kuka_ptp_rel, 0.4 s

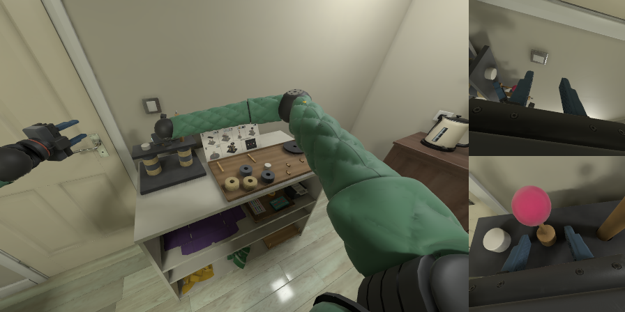R joints 98 26 -105 96 -134 58 78, 947 36 1059, 75 15 -64, 20 -98 0, 57. L joints 61 67 -57 120 16 -25 -25, 840 297 1220, 90 -43 0, 0 0 100, 44. Torso joints 688. Base. Head -22 34. Camera 147 -29 1465, 76 -31 -57, -38 -93 1

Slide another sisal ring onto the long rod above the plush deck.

R: PTP_REL {A1 1.30, A2 6.92, A3 -0.42, A4 10.87, A5 -1.31, A6 1.24, A7 0.71}
R: GRIP(86.5)
L: PTP_REL {A1 -0.20, A2 -0.06, A3 0.07, A4 -0.02, A5 -0.22, A6 0.03, A7 0.08}
SET_torso({t1 1.5})
